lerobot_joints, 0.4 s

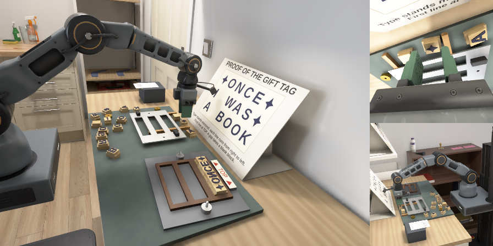R joints -6 47 64 0 69 15, 637 61 73, 0 0 -100, -16 -99 0, 34. Torso joints 458. Base. Camera 303 -653 421, 38 81 -45, 92 -39 8
{"j1.pos": -6.1, "j2.pos": 47.1, "j3.pos": 64.1, "j4.pos": -0.2, "j5.pos": 68.9, "j6.pos": 15.2, "grip.pos": 36, "t1.pos": 458.1, "forward.pos": 0.0, "left.pos": 0.0, "turn_left.pos": 0.0}

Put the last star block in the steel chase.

{"j1.pos": -6.0, "j2.pos": 47.4, "j3.pos": 64.7, "j4.pos": -0.1, "j5.pos": 67.9, "j6.pos": 14.3, "grip.pos": 36, "t1.pos": 458.0, "forward.pos": 0.2, "left.pos": 0.0, "turn_left.pos": 0.0}
